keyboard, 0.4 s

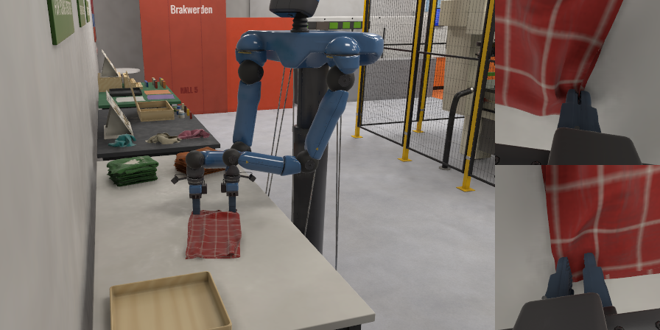R -215 786 1788, 0 100 0, 5 0 -100, 17. L -66 786 1798, 0 100 -8, -6 8 100, 2. Base. Camera 800, 0 31 95, 100 0 0

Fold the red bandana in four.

R> s8 x12 L> x1
